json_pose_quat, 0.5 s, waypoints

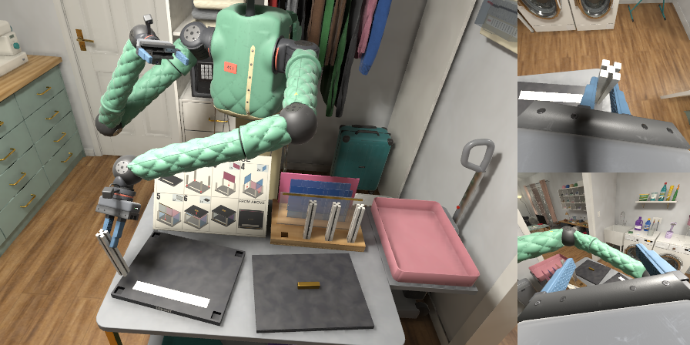R 575 -65 1402, 55 84 -7, 83 -52 20, 110. L 1000 -22 1024, 71 9 -70, 3 -99 -10, 23. Base. Camera 1466 571 1767, -76 -27 -59, -37 93 5
{"right": {"position": [0.575, -0.065, 1.402], "rotation": [0.261, -0.605, -0.412, -0.629], "gripper": 0.110}, "left": {"position": [1.000, -0.022, 1.024], "rotation": [0.050, -0.922, 0.005, -0.385], "gripper": 0.023}, "base": [0.000, 0.000, 0.000]}

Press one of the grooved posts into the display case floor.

{"left": {"position": [1.020, -0.009, 1.005], "rotation": [0.032, -0.897, -0.061, -0.436], "gripper": 0.000}}
